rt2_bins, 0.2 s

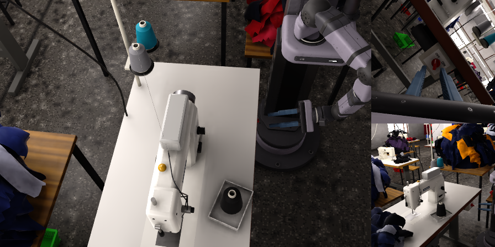R 307 -113 673, 14 -98 -15, -69 -21 69, 37. Camera 1148 -246 2012, -50 -15 -85, -15 99 -8

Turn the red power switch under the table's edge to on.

0 131 112 128 128 128 128 192
